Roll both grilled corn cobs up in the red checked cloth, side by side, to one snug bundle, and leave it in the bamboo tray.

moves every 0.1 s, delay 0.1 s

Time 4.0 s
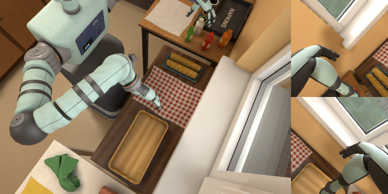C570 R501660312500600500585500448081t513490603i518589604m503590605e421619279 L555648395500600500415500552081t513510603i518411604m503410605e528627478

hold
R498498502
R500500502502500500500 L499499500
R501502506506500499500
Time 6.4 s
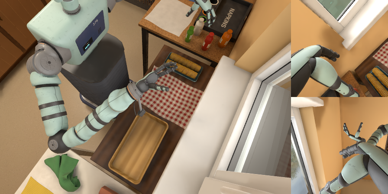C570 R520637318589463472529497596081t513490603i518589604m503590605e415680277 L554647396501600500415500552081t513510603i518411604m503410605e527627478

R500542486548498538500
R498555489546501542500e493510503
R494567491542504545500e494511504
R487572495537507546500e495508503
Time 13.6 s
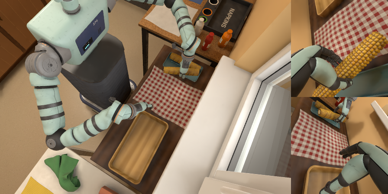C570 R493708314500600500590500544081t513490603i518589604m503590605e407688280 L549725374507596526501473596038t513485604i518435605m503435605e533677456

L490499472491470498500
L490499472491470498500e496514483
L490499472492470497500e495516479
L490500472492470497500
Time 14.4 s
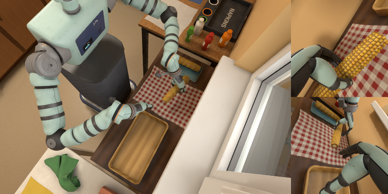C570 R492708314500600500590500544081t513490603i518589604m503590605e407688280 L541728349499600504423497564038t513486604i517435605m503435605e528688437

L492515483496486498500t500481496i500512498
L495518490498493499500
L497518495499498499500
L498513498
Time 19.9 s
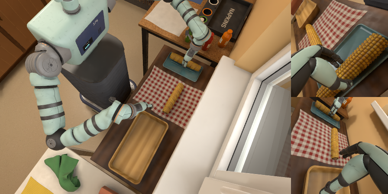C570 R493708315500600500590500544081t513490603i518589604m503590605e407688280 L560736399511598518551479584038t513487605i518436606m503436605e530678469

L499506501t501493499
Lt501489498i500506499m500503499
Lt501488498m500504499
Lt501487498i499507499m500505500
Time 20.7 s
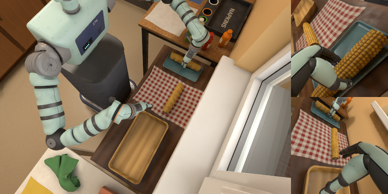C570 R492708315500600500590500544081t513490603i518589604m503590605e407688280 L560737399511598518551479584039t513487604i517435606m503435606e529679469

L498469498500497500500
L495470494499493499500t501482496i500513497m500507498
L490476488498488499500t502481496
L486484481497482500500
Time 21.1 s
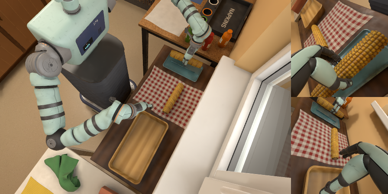C570 R493708315500600500590500544081t513490603i518589604m503590605e407688280 L558726396510598518541480589039t513486605i518436605m503435605e531673471

L483491476496477500500
L480495472496473499500
L479497471496471499500
L478497471495471499500
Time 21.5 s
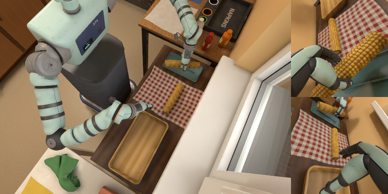C570 R493708315500600500590500544081t513490603i518589604m503590605e407688280 L550724384504599515503485599039t513486605i518436605m503435605e531673471

L478497471495471499500
L478497471495471499500
L478497471495471499500e500518475
L478497471495471499500
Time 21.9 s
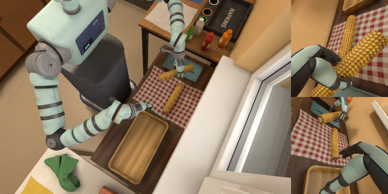C570 R493708315500600500590500544081t513490603i518589604m503590605e407688280 L540724371501600509460492591039t513486605i518436605m503435605e531679463

L478498471495471499500
L479498471496471499500
L480501473496474499500
L481506476496478499500
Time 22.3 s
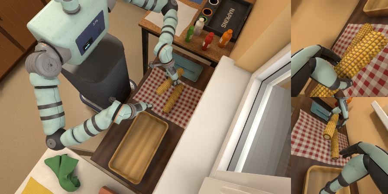C570 R492708314500600500590500544081t513490603i518589604m503590605e407688280 L531724358500600503425498567039t513486605i518436605m503435605e529687446

L484513481497484499500
L489520487499491499500
L493522492499496500500
L496520496
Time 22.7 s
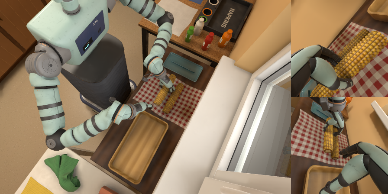C570 R492708314500600500590500544081t513490603i518589604m503590605e407688280 L526733351500600500415500553039t513486605i518436605m503435605e524694437

L498515499
L499509501
L499504501
hold
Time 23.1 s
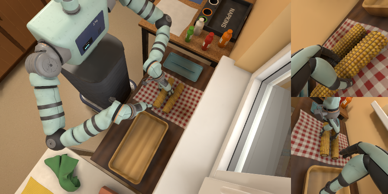C570 R492708314500600500590500544081t513490603i518589604m503590605e407688280 L526738350500600500415501553038t513486605i518436605m503436605e523696437

hold
Lt500480496m500507498
hold
R503500501t500505501i500495501m500494500 L499499501t500490498i500506499m500503499
R509502501t500511501i500489501m500489500 Lt501500500i500500501m501500500
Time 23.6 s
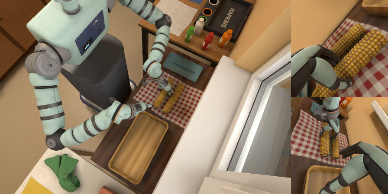C570 R493708314500600500590500544081t513490604i518588605m503589605e408688280 L526738351500600499415501553039t513487605i518436605m503436605e523696437

R513503501499500500500i500488501m500488500 L499497501t500501500i500499500m500499500
R515504501t500512500i500488500m500488500 L500495501t500501500i500498500m500498500
R518506501499499499500t500512500i500489500m500488500 L500490501t500502500i500498499m500498500
R523507501498499498500t500512500i500489500m500488500 L500484501500501500500t500503500i500497500m500497500
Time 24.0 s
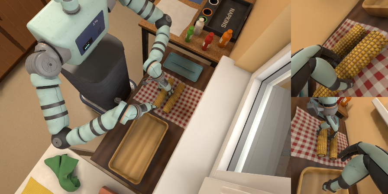C570 R500711314500600499589500545056t513505604i518573606m503574605e414690282 L526737351500600499415500553043t513489605i518433605m503434605e523696437

R528509501498499498500t500502500i500500499m500498500 L506480501501505499500t500503500m500497500
R532511501498499498500t500509499i500495499m500498499 L514478502501510498500i500498500
R536512501498499498500t500501500i500497500m500498500 L525483502501518498500
R539513501497499498500t500504500i500495500m500495500e532507520 L537490503501526498500
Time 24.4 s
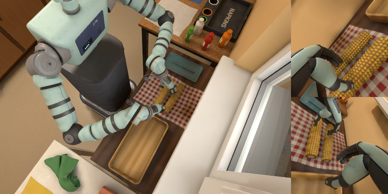C570 R514717314502600497589500546042t513513604i518566605m504568605e426693287 L532729351502600501425501567048t513491605i518431605m503431605e528689440

R540513501497499498500t500502500i500497500 L545494503501532497500
R540513501497499497500t500508500i500496500m500498500 L549497504501535496500
R539514500497499497500t501519496i500489498m500495498 L549498503501535496500
R538515500497499497500t500502500i500499500m500499500 L548499502501534496500t500499500
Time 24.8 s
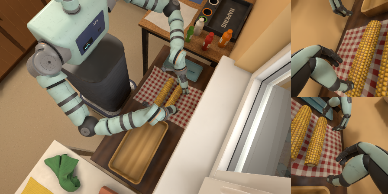C570 R533724314505600493588499548030t513520604i518561605m504564605e440693296 L553728352508600501468502595048t513492605i518431605m503431605e533678446

R535516498t500496500i500502500 L544503500500529496500
R530517496498500498500m500501501 L537508497499521497500
R523518493i500503501 L527512495500514498500
R517518492 L518516493
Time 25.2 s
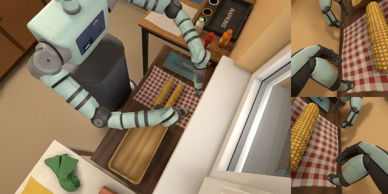C570 R547732312506599491587499549034t513517604i518563605m504563605e451690305 L571732350511599498501502600048t513491605i518431605m503431605e533678438

R511515493 L511514493500502498500
R506509495 L506510496
R503504497 L502505498
hold
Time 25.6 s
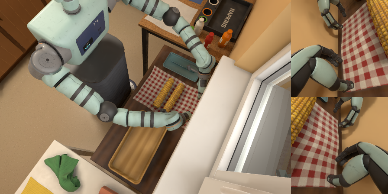C570 R551738309507599490587499549035t513516604i518563606m504563605e456687309 L575737348512599497503502600048t513491605i518431605m503431605e531680431

hold
hold
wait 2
R497497501
R496496501 L497498501
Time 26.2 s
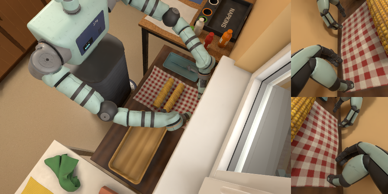C570 R551738309507599490587499548035t513516604i518563606m504563605e456688309 L575737348512599498503502600048t513491605i518431605m503431605e531680431

hold
hold
L499498500i500501500m500501500
R500500500 L500500500t500495500i500505500m500505500
R501502500500499500500 L501501500
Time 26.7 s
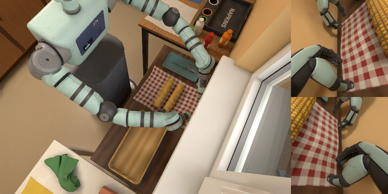C570 R550737309507599490587499548035t513516604i518563606m504563605e456688309 L575738348513599498503502600047t513491605i518431605m503431605e531680431

R502502500 L501502500t500495500i500505500m500505500
R501502500 L501502500t500498500i500501500m500501500
R501503499 L501503499t500492499i499505499m500503499
R501504499500499499500 L501504499t500499500i500501500m500501500
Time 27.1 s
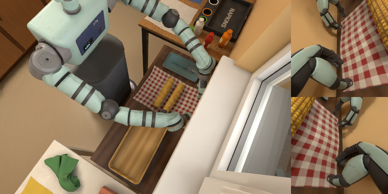C570 R552739309507599490587499549035t513516604i518563606m504563605e458686311 L576739348512599498503502600037t513486605i518436605m503436605e530681428

R500505500 L500505500t500493499i500505500m500503500
R499505501 L499506501501500500500t500502500i500499500m500499500
R498504501 L499504501i500499500m500499500
R497503501 L499503501500500500500
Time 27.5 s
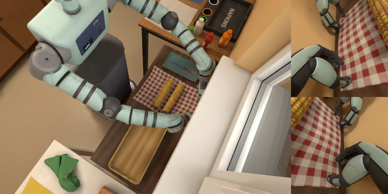C570 R553742309508599491587498550034t513516604i518563606m504563605e460685313 L576742347512599498503502600031t513481604i518439605m503438605e529682425

Rt500499501 L499504501t500504501i500498501
R498503500 Li500497501
Ri501500500 Lt500504501
L499504501t500505501
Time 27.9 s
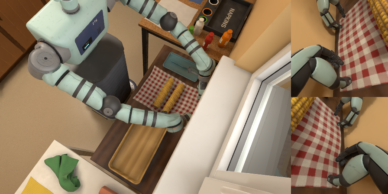C570 R553742309508599490587498550034t512517604i517563605m504563605e461685314 L576742347512599498503502600032t513482604i518439605m503437605e528682425

Rt501502500i501497500m500498500 Lt500500501i500501500m500502500
R498503501t501505500i500495500m500495500 L498504500t500496500i500504500m500505500
R498503502 L497504500
R499503502i500494500m500495500 L497504500t501495500i500504500m500505500
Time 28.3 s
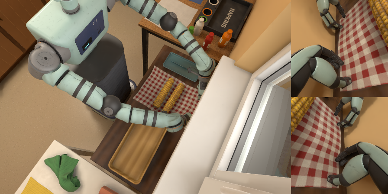C570 R553742309508599490587498550031t511518605i518561605m504560605e461685314 L576742347512599498503502600030t512482605i517440605m503440605e528682425

R499503503t501505500i500494500m500495500 L497504500t501495500i500504500m500505500
R498504503t501505500i500494500m500495500 L496504500t502495500i500504500m500505500
R497504503t501505500i500494500m500495500 L496504500t502494500i501504500m500505500
R497504503t502506500i500494500m500495500 L496504499t502494500i501504500m500505500
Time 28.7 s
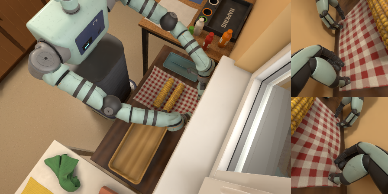C570 R553742310508599490587498550020t511522605i517555606m504554605e460685314 L575742346512599498503502600021t510479605i517444605m503446605e528682425

R498504502t502505500i501494500m500495500 L496504499t502494500i501504500m500505500
R498504502t502506500i501494500m500495500 L496504499t502493500i500504500m500505500
R498504503t501506500i501494500m500495500 L496504500t503493499i500504500m500505500
R497504503t501506500i500494500m500495500 L496504500t503493499i500504500m500505500
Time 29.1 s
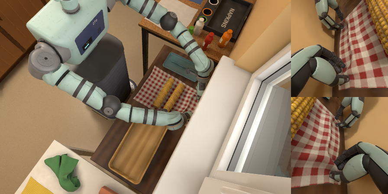C570 R553742311508599491587497550010t512527605i518549606m504549605e460686314 L574742346512599498503502600013t510475605i518448605m503451605e528682426

R497504502t501506500i500494500m500495500 L496504499t503493500i500504500m500505500
R497504501t501506500i500494499m500495500 Li500503500m500505500
Rt501506500i500500499m500495500 Lt501496500i500503501m500505500
Rt501507500m500494500 Lt502494500i500504501m500505500
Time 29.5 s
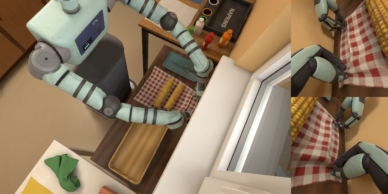C570 R553742312508599490587497550000t512531605i518543606m504544606e460686314 L573742345512599498503502600002t511469605i518453605m503457606e528682426

Rt502507498i500495499m500497499 Lt502493500i500505500m500505500
Rt503515494i499488496m500494496 Li500500499
Rt504523490i498483493m501491494 Lt501492499i500501499m500503499
Rt504525489i498483492m501490495 Lt502488496i500509497m501505497
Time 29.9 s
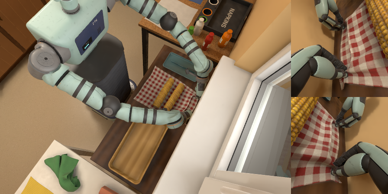C570 R553742312508599490587498550000t511532605i518542605m503543606e460686314 L573742345512599497503502600000t511467606i517454606m503459607e528682426

Lt503479492i499515495m501508495
Lt504474489i498519493m501510494
R498503499 L499504502
R495497501499500500500 L496498504501501499500t504477490
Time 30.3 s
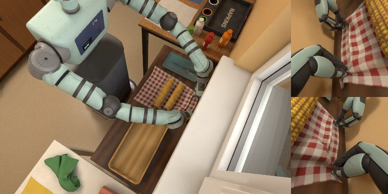C570 R553742313508599490587498550000t511533605i518542605m503543607e460686314 L573742345512599497503502600000t512460604i518459605m504462605e528682426

R491488504498500499500 L492488506500504498500t503480491m500507496
R488480507497500498500 L489480507500504497500
R486478507497499498500 L487478508500503496500
R488483506498499498500 L489482506500502497500e505492513
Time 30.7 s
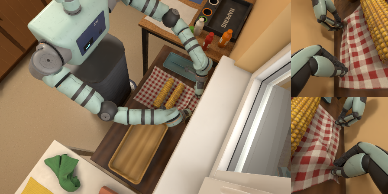C570 R550737314510599487586498550000t511533605i518542605m503543607e453691308 L571737347516599497507502600000t512460604i519461604m505462605e532680435

R492489505498499499500 L492489504500501498500i497512494e504493507
R496494502t503520493i499488495m501492496 L496495502
Rt502514496i499492497m501494497 Lt500503500i499497501m498496500
R499499500t503513496
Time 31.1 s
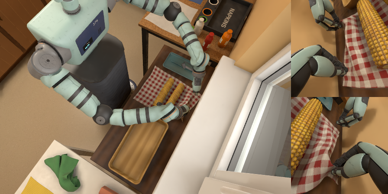C570 R547733316511598484586498551000t510533605i515542605m503543607e451692306 L568733349519598497509501600000t512460604i519461605m505462605e533678438

hold
Lt501500499i500502499m499498500
Lm499499501
Lt500500499i500502499
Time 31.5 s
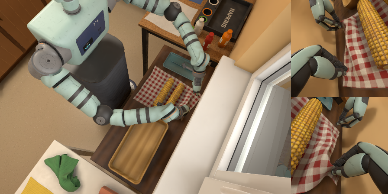C570 R547733316511598484586498551000t511532606i518542605m504543607e451692306 L568733349519598497509501600000t511461603i519458605m503460604e533678438

Lt500499499
R501501499501500500500 L500499498t500501500i500500501m499497501
R507505495503501501500 L502500494500498502500t500510501i501492502m498490502
R510507493504501502500t502514495 L504501491500496504500t500521501i501482502m499479503
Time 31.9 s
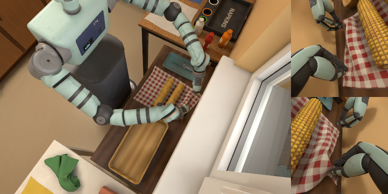C570 R548734315511598486586498551000t511532606i518542605m504543607e453691307 L569733348518598497508502600000t511461603i519457606m502459605e533678436

R509509494503501502500t502515495i499491497m500493497 L504501491500496504500t500524501i501480501m500479501
R507509495502501501500t503517494i499489496m500493496 L503502493500497503500i500482499
R504508498t503519493i499488495m500492496 L502502496i499492498m501493499
R500508500500500500500t503521491i498487494m501492495 L502502498t501503500i499495498m501497499
